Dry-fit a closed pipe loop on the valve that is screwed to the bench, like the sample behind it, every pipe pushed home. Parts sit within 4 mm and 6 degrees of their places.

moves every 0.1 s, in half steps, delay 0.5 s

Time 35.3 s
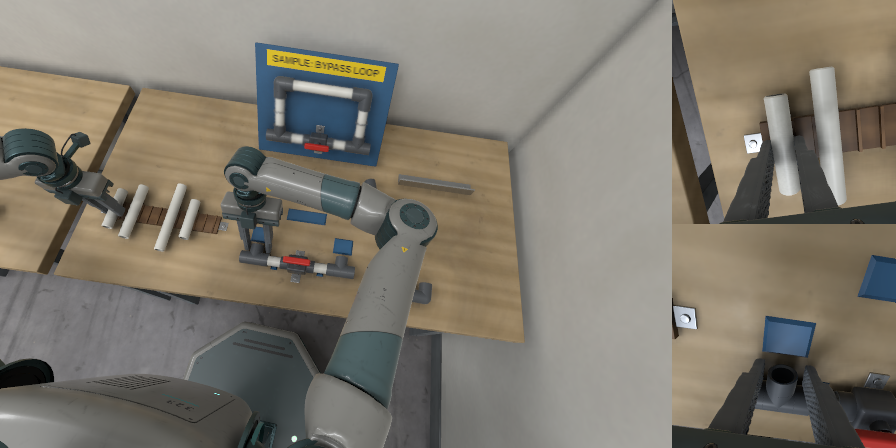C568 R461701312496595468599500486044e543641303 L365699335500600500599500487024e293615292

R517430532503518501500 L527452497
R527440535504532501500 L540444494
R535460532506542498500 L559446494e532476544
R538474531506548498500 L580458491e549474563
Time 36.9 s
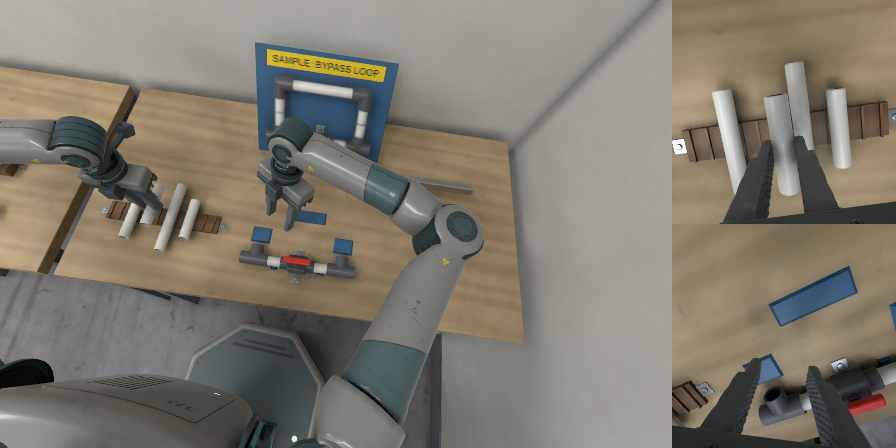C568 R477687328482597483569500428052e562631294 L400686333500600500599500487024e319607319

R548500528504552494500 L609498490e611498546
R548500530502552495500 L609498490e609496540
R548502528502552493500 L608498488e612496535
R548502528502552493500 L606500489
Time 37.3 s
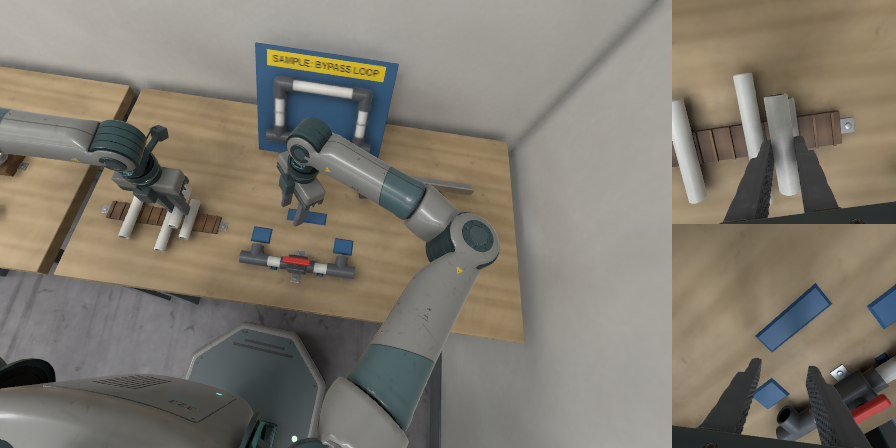C568 R485687333481598489547499412052e567631290 L417686331499600500599500487024e335607329

R548500528502550493500 L604500489
R548500528500550494500 L600504491
R550500527500552494500 L594510491
R550500527500552494500 L586518491
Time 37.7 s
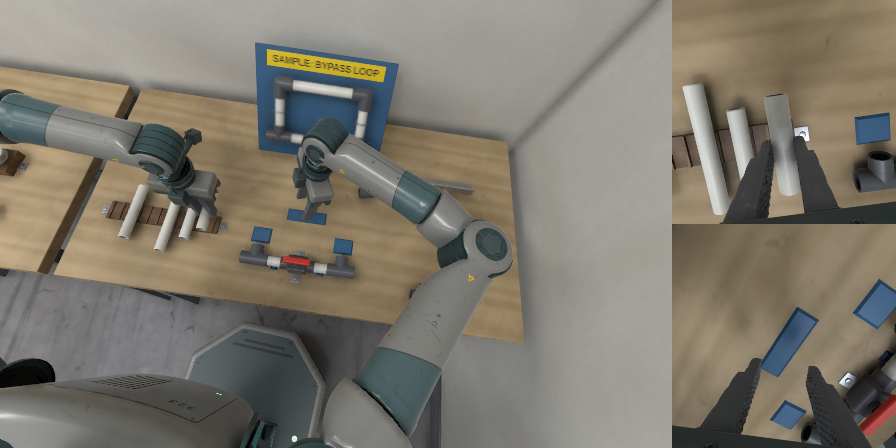C568 R492688337482598496520500402052e571630287 L434686330499600500599501487024e353606336

R548500528500552494500 L569528493
R548500528500550494500 L549538494
R547500526498552494500 L530544496
R547500526498552494500 L516544497
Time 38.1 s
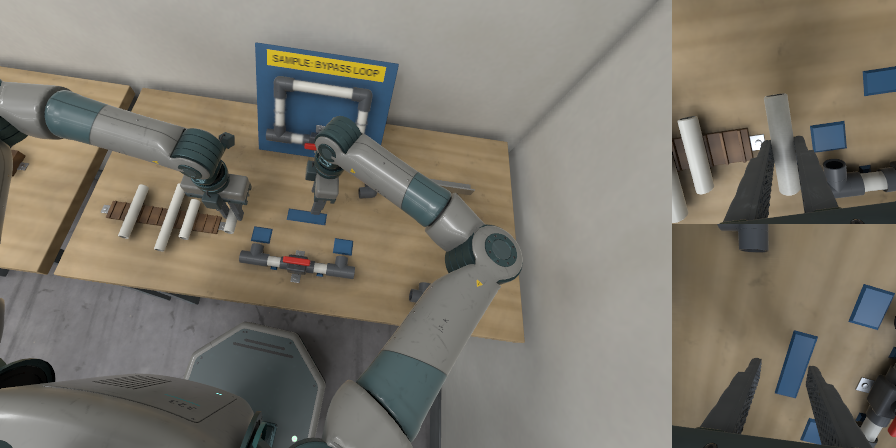C568 R500688342485599501492500400052e574629285 L450687328499600499599501487024e369607339

R547500526498552494500 L508542497
R549500525498552494500 L503536497e509518501
R549500525498552494500e498490505 L502526499e507514502
R549500525496552495500
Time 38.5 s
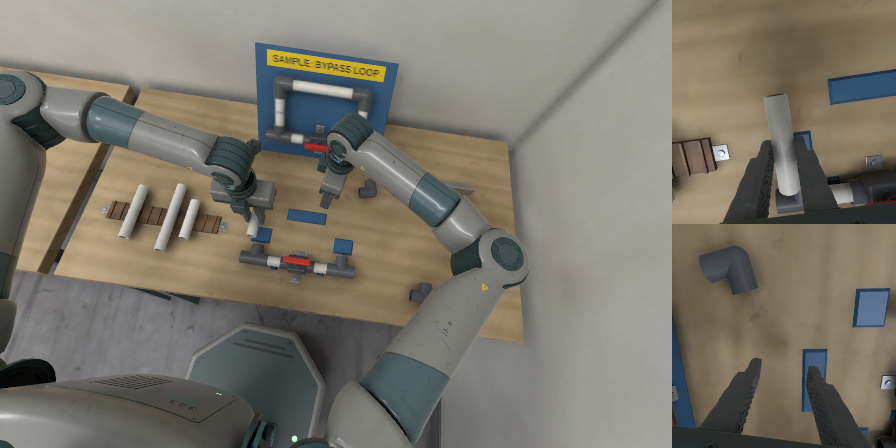C568 R508689347488599504464500407052e575628283 L461691327499600500599501487024e379611340

R547500526496550495500 L497506499
R546500524496550495500
R546500524496550495500
R546500524496552495500
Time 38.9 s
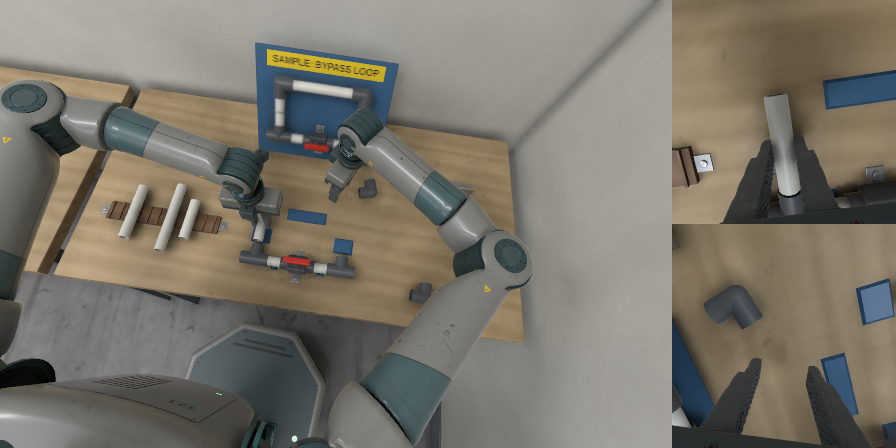C568 R515689350492600505442499418052e576628283 L463698327500600500599500487024e381615341

R546500524497552497500
R546498524495552498500
R546498524495550498500
R542498524495548498500
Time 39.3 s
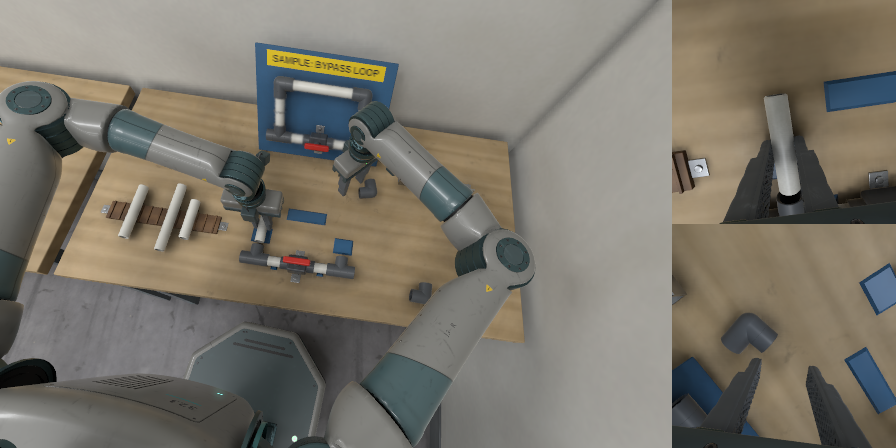C568 R524689355496600504420499441052e576626283 L463700327500600500599500487024e381615341

R536500519497540497500
R525498512497530499500
R515498507499520498500
hold
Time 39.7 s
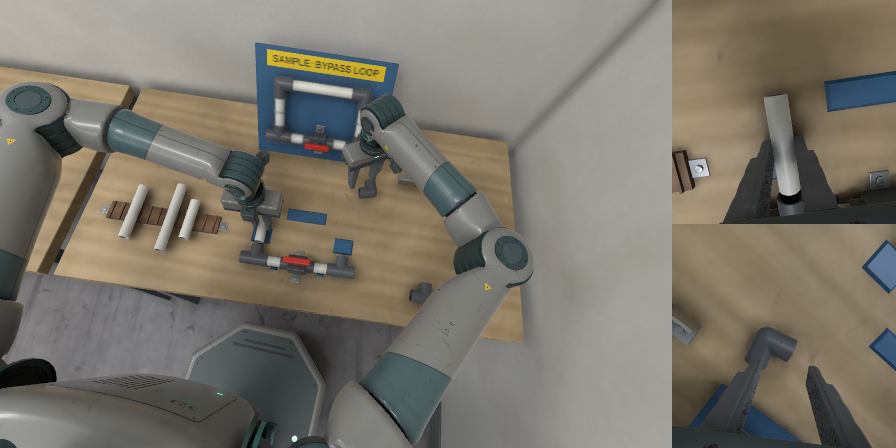C568 R532690359498600502406499466052e575626284 L463700327500600500599500487024e381615341

hold
hold
R499498498
hold
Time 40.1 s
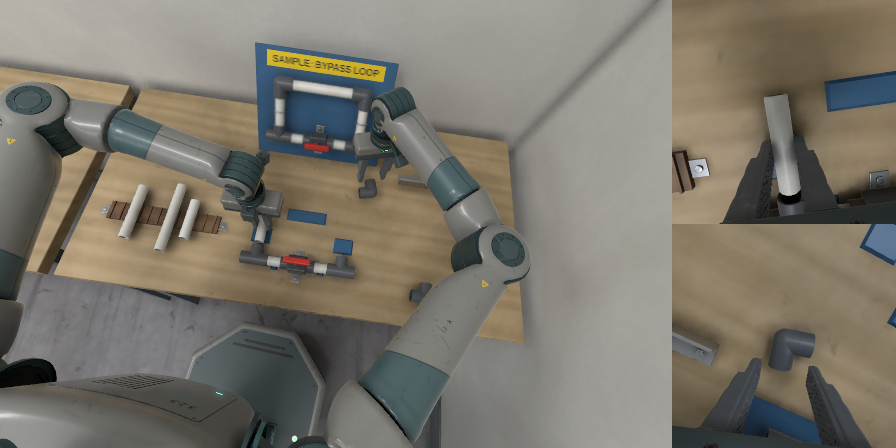C568 R537690362499600500401499485052e574626285 L463700327500600500599500487024e381615341

hold
hold
hold
R496496499 L496498499
hold
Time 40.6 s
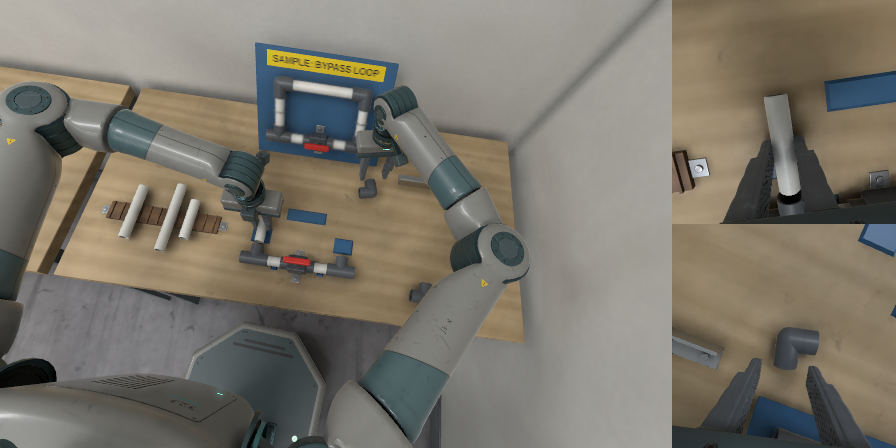C568 R538690363500600500401500490052e574626285 L463700327500600500599500487024e381615341

hold
hold
R497498497
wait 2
L498502494
R497500499 L499504490
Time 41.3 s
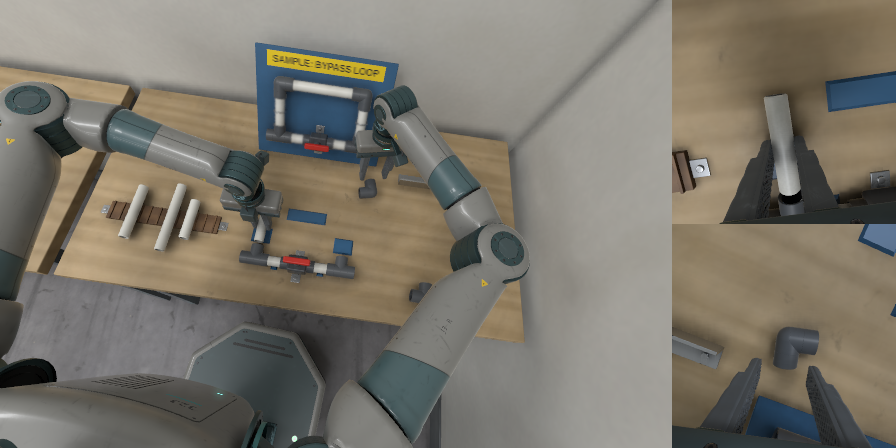C568 R538690363500600500401500490052e574626285 L463700328500600500599500487024e381615341

R497506499 L497504484
R497516499 L498502482
R497528499 L497500480
R497536499 L497500478
R497540499500498500500 L495500479
R497542499 L495500479
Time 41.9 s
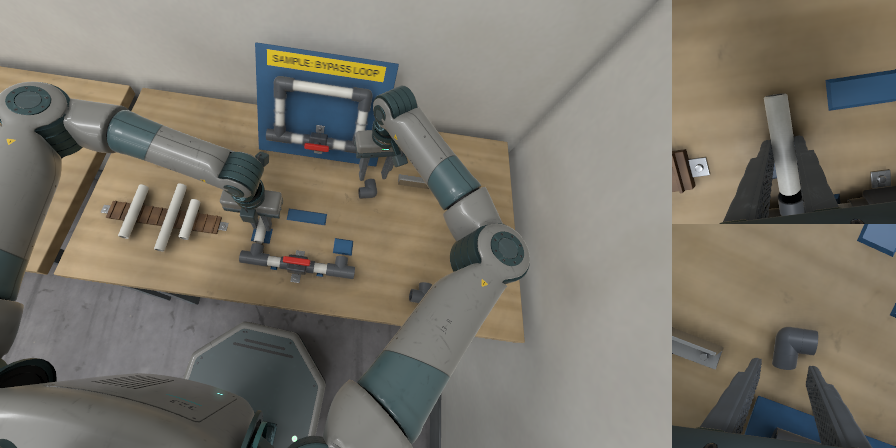C568 R538690363500600500401500490052e574626285 L463700327500600500599500487024e381616341

R497538499 L495500479
R497532499 L495500480
R497522497 L495500485
hold
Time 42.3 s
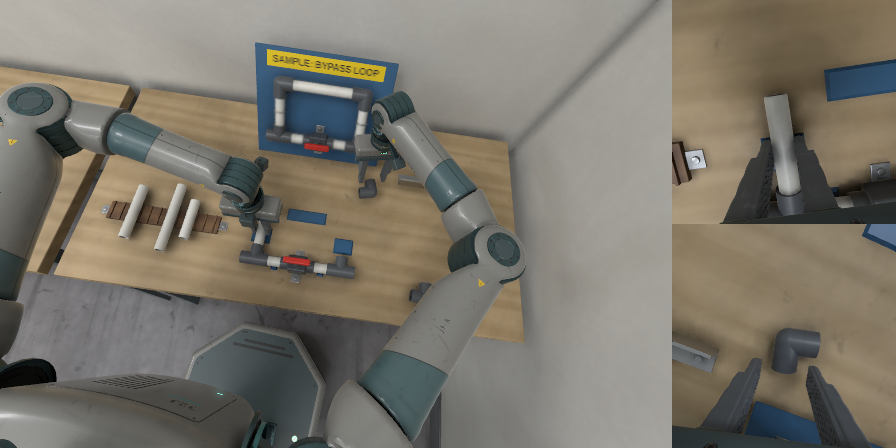C568 R538695363500600500401500489052e573628285 L462700324500600500599500487024e381616341

R499502498
R499498498
R499496498500500500460 L499500498500500500512
R499496498500500500460
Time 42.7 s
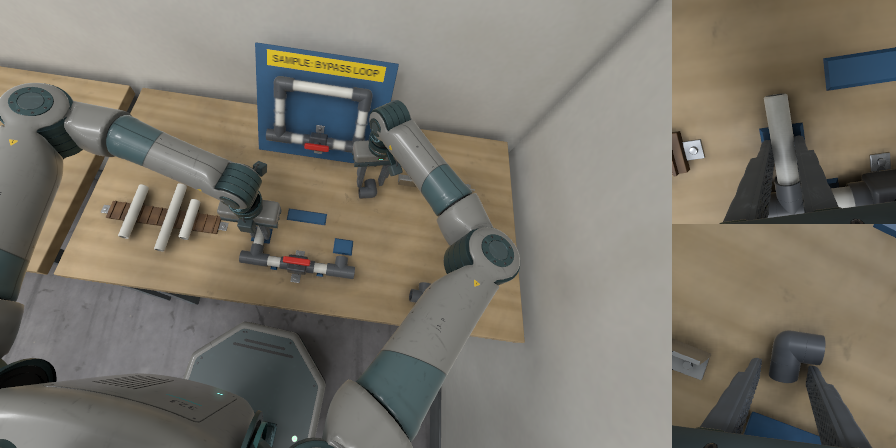C568 R537701363500600500401500489052e573631285 L462700321500600500599500487024e381616341

R499496498500500500460 L499498498
R499498498500500500490
R497496499500500500490
R497484499500500500490 L497486499
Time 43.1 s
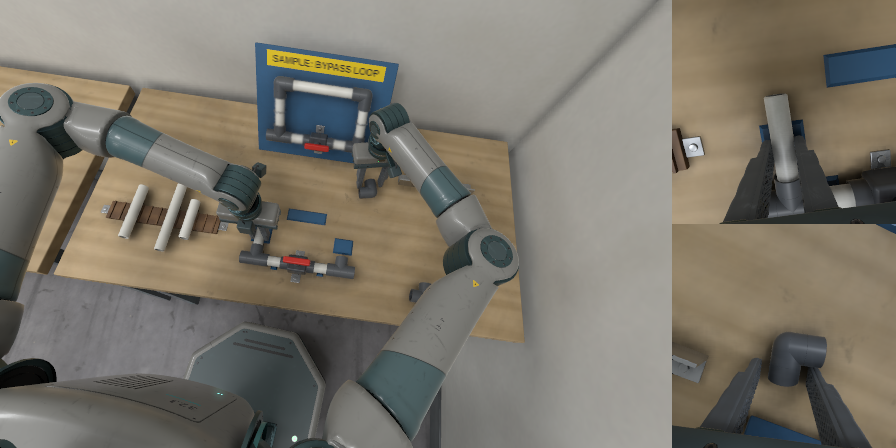C568 R537702363500600500401500489052e573632285 L462701320500600500599500487036e381616341

R495470498 L496472499
R490448497500492500500 L487446500
R485434493500484500500 L473428503
R476436491499470498500 L439428508
R468446488499460498500 L405444514
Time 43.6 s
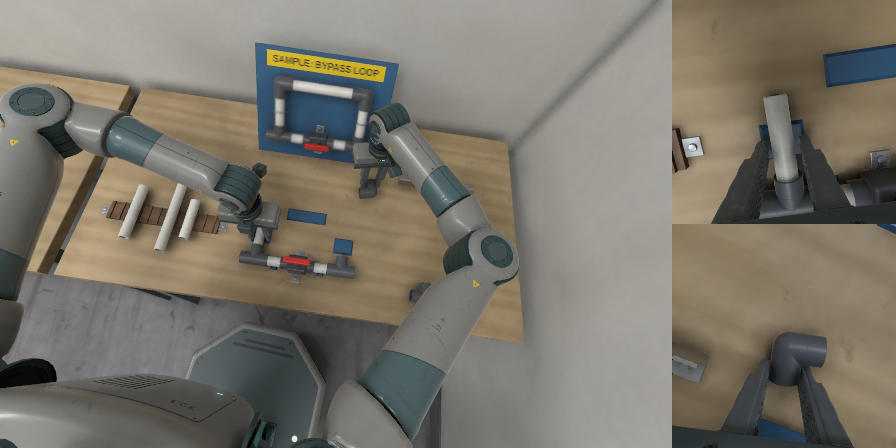C568 R538702363499600500401499489032e573632285 L462701320500600500599500487036e381616341

R460462488500454500500 L376466520e373476481
R457472485500450500500 L362484523500498500504e361488472
R455480486500450500500 L357494522e356494463
R456484483500450500500 L359500519e355498455
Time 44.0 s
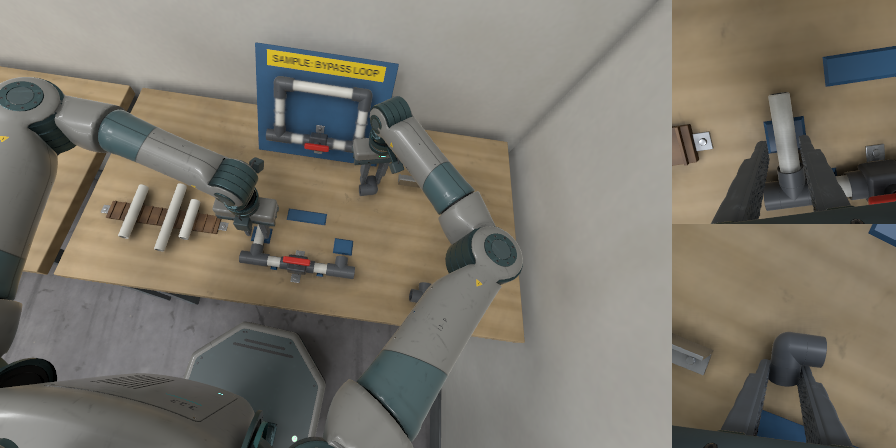C568 R537696363499600500401499485032e573629285 L460694321500600500599500487036e379612340

R454488484500448500500 L367500519
R454490484498448501500 L379500519
R454492484498448501500 L405500514
R454494484498450501500 L433500508
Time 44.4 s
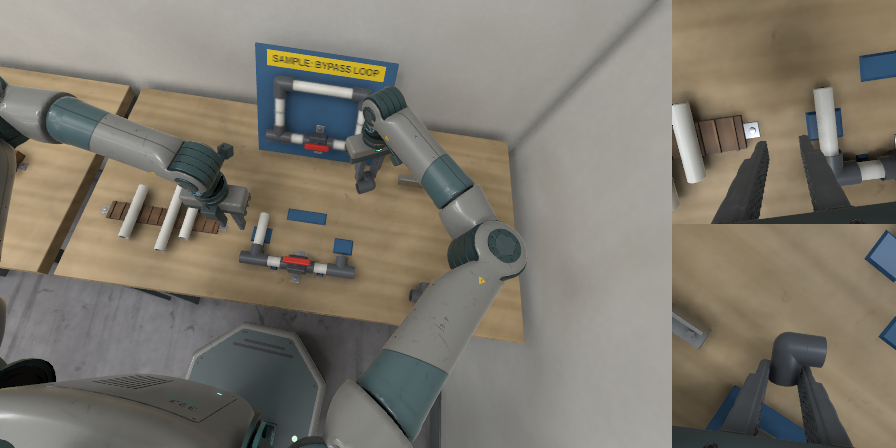C568 R531688361500600500408500460032e572625287 L441687324500600500599500487040e355607337

R454496484500450500500 L463500502
R454496484501450502500
R454496484501448502500
R454496484501448502500 L497498499
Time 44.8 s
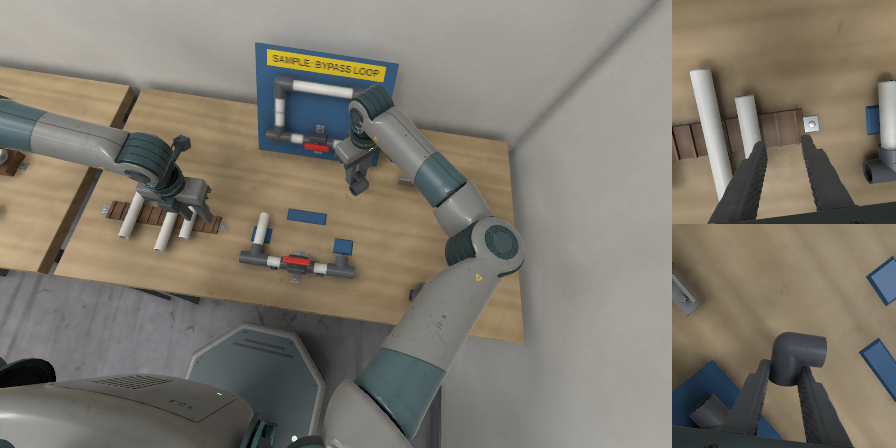C568 R523687359500600500423500436032e570624288 L421687328501600500599499487040e335607329

R454498484500448500500
R454498484500448500500
R454498484500450500500
R454498484500450500500
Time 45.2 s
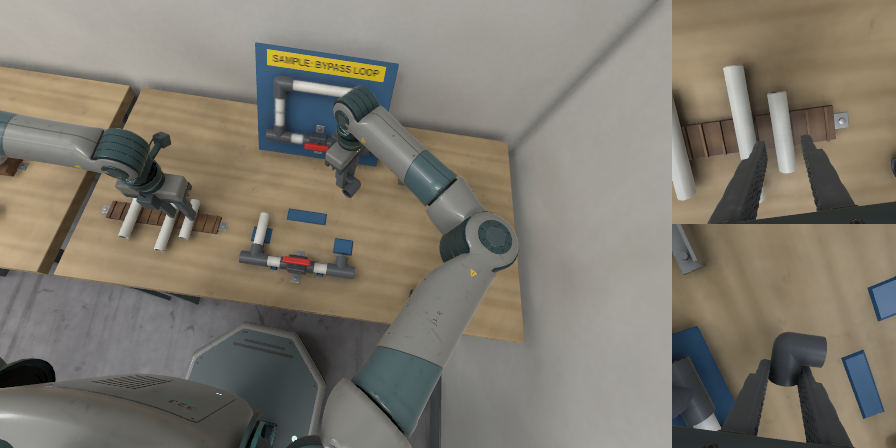C568 R516686356500600500444500417032e569624290 L414688329500600500599500487040e330608326

R454498482500450500500
R456498482500448500500
R454498484500448500500
R454498484500448500500
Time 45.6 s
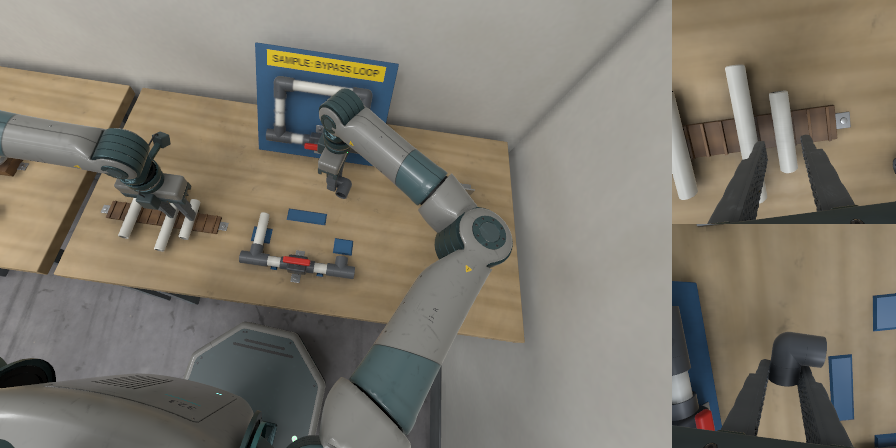C568 R510686355500600500466500406032e567624292 L414688329500600500599500487040e330608326

R454498484498448501500
R456498483498450501500
R454498484500450500500
R454498484500450500500
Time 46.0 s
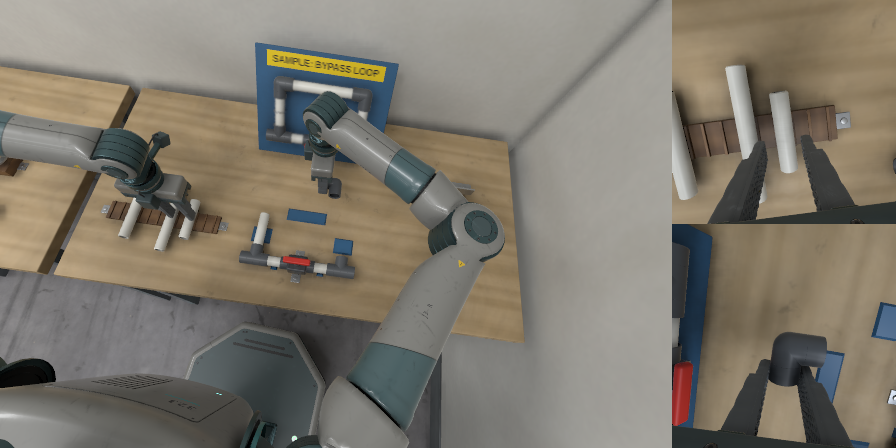C568 R503686352500600500493500400032e564624294 L414688329500600500599500487040e330608326

R454498484500448500500
R454498484501448502500
R454498484501448502500
R456498483501448502500
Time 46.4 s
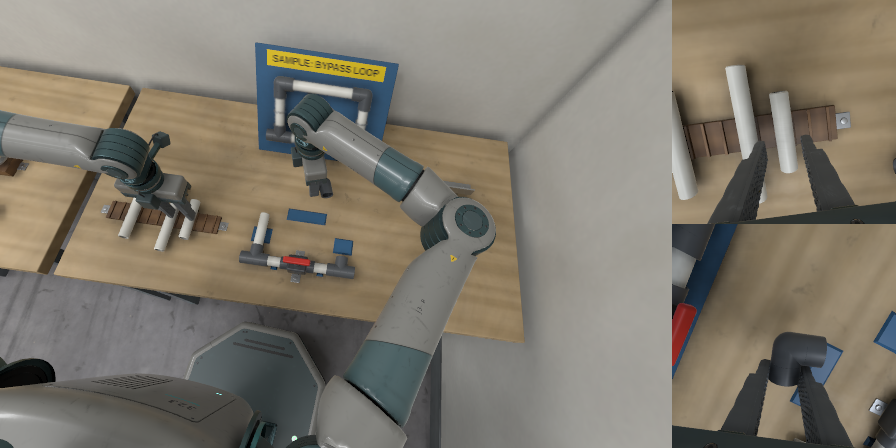C568 R495686350500600500522500402032e560624296 L414688329500600500599500487040e330608326

R454498482500448500500
R454498484500450500500
R454498484500450500500
R456500483500450500500
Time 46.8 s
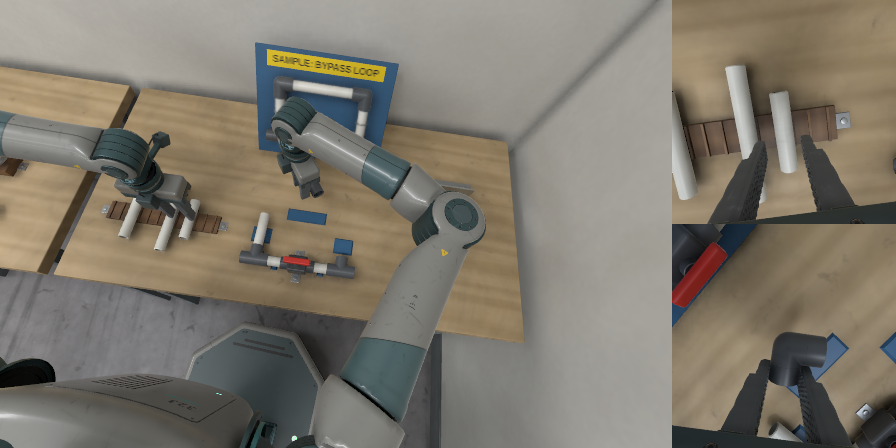C568 R487686348500600500551500414032e556624299 L414688329500600500599500487040e330608326

R456502483500448500500
R456506483500448500500
R456510483500448500500
R459516485500450500500
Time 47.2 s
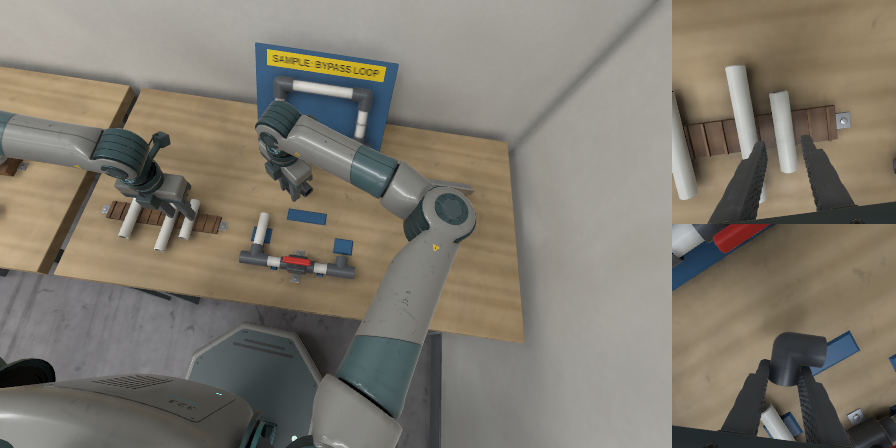C568 R481686346500600500571500429032e553624301 L414688329500600500599500487040e330608326

R463522485500452500500
R468530488501454502500
R475544490501466502500
R485554493500478500500
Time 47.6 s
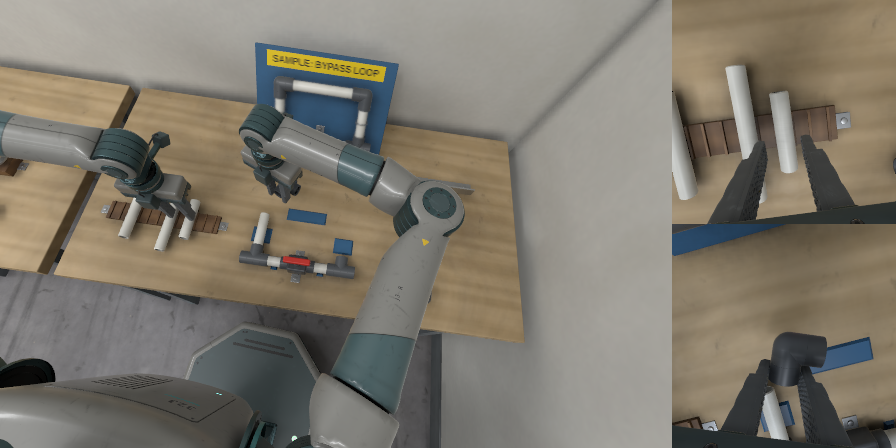C568 R473687344500600500589500455032e547624304 L414688329500600500599500487040e330608326

R492556494
R497548497
R499530498
R501516497
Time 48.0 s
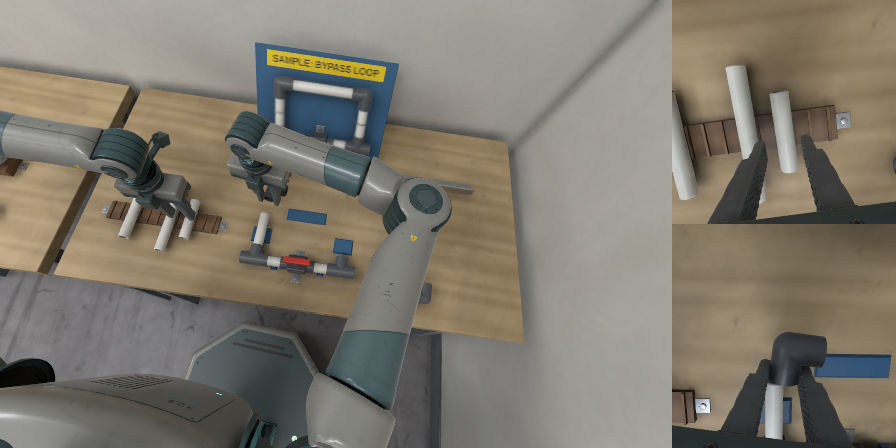C568 R467690342500600500597500477032e544626305 L414688329500600500599500487040e330608326

hold
hold
hold
hold
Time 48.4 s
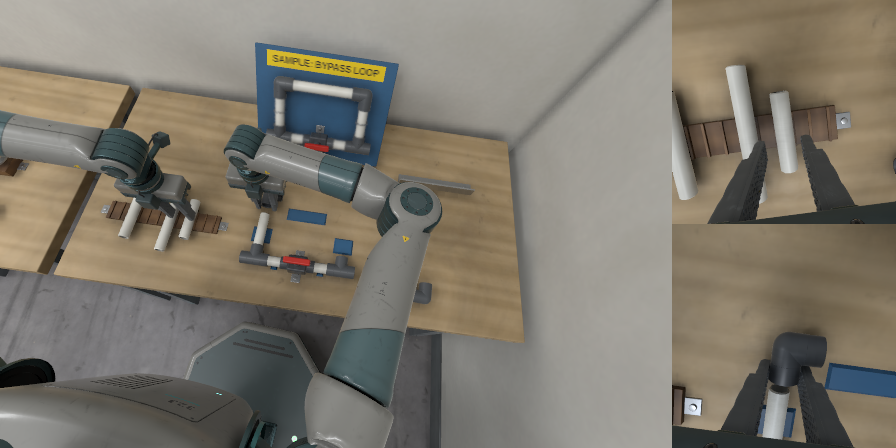C568 R465699341500600500599500486032e542631306 L414688329500600500599500487040e330608326

hold
hold
R504498499 L504498499
hold
hold
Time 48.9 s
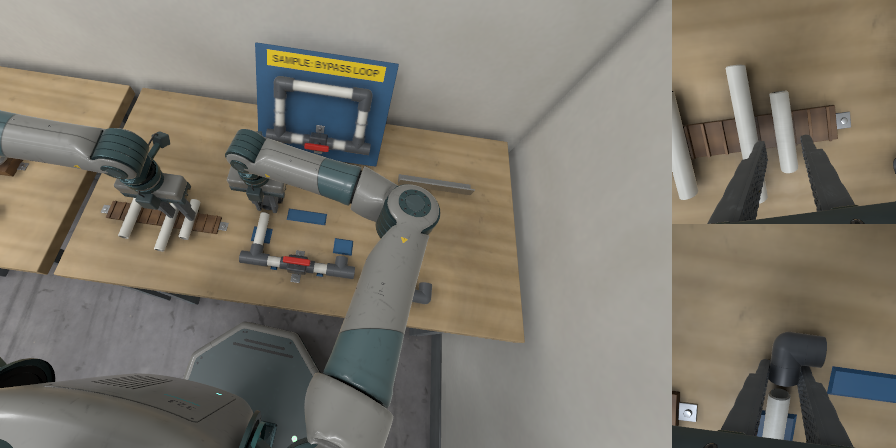C568 R465701341500600500599500486032e542632306 L414688329500600500599500487040e330608326

R503498497 L503498497
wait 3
L501510497
L501524497
L501542497500502500500
L501554497
R499502498501498502500 L502554499
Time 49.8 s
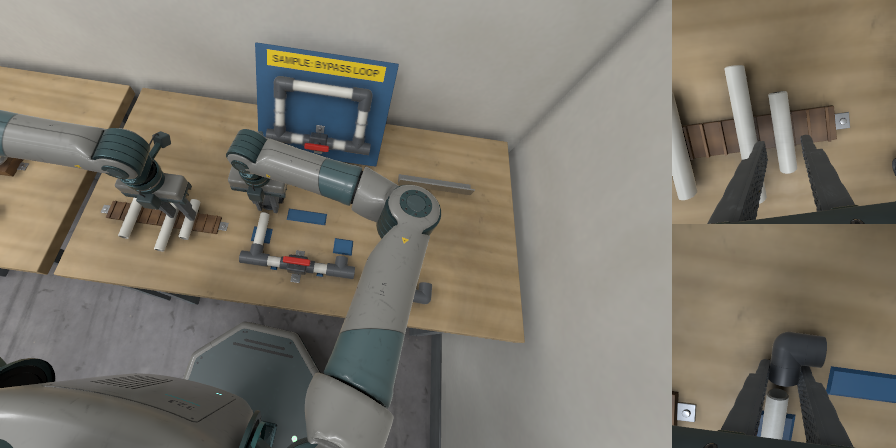C568 R465701341500600500599500486032e542632305 L414688329500600500599500488040e331608327

R499504498 L501546497
L501530497
R501502497501500502500
hold
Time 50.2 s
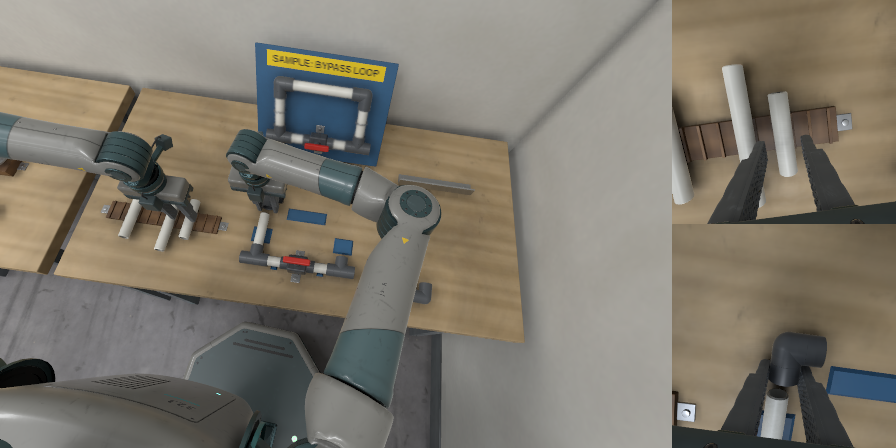C568 R465701341500600500599500486032e542632305 L414691329500600500599500487040e331610327

hold
hold
R501500497500500500512 L502498499500500500460
hold
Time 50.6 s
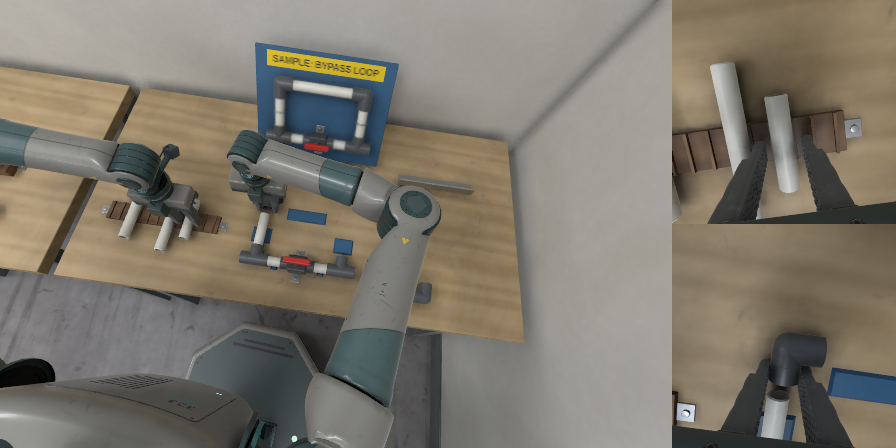C568 R465702341500600500599500487032e542632305 L414699329500600500599500487040e331615327

hold
L501498497
R501494497 L501496497
R501484497 L501490497
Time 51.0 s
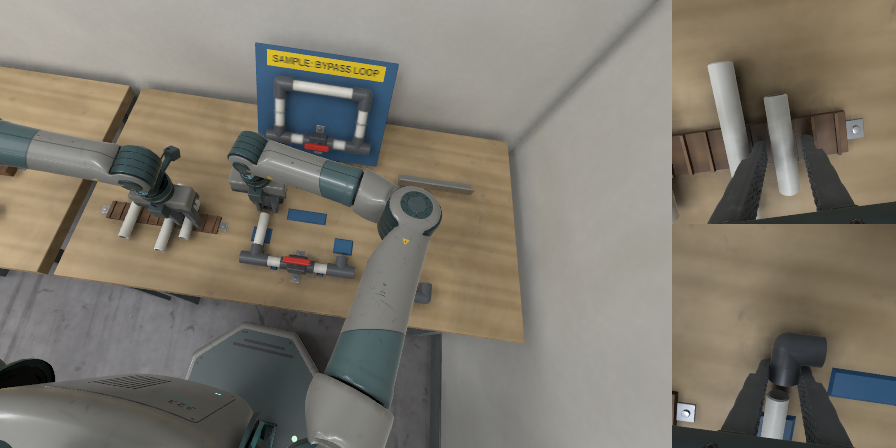C568 R465702341499600501599501487032e543633305 L414699329500600500599500487040e331615327

R503470497 L501480497e504482501
R511444494500504500500e501486502 L508468497e508476504
R521422486500508500500e522454497 L514458497
R546424469500520500500e551454482 L526450495
R573438454500534500500e577458467 L536446494
